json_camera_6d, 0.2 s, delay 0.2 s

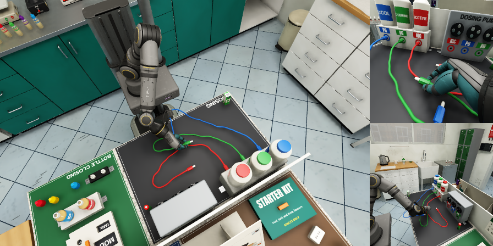R 3 95 922, 64 19 75, 30 83 -46, 5, tips 13 27 104, 14 50 105, 6 38 53. Base. Camera 899, -6 -45 -89
{"arm": {"position": [0.003, 0.095, 0.922], "rotation": [0.708, -0.519, -0.478, 0.299, 0.834, -0.463], "gripper": 0.005, "thumb": [0.013, 0.027, 0.104], "index": [0.014, 0.050, 0.105], "middle": [0.006, 0.038, 0.053]}, "base": [0.000, 0.000, 0.000]}

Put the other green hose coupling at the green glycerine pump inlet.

{"arm": {"position": [-0.019, 0.112, 0.875], "rotation": [0.736, -0.442, -0.513, 0.103, 0.822, -0.560], "gripper": 0.000, "thumb": [0.014, 0.038, 0.101], "index": [0.016, 0.038, 0.101], "middle": [0.006, 0.038, 0.053]}, "base": [0.000, 0.000, 0.000]}
